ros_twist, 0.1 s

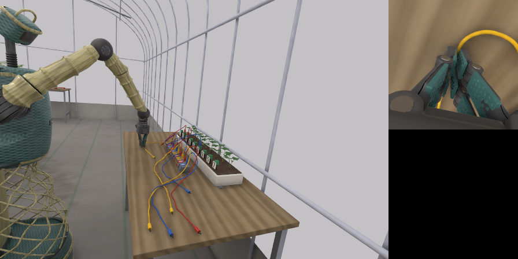R 733 75 22, 0 0 -100, 99 14 0, 4. Base. Camera 486 -1358 498, 40 89 -23, 92 -39 10

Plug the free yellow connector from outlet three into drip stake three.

twist: {linear: {x: -0.006, y: 0.043, z: -0.003}, angular: {x: 0.00, y: 0.00, z: 0.00}}
gripper: {position: 0.000}
cmd_vel: {linear: {x: 0.000, y: 0.000}, angular: {z: 0.00}}
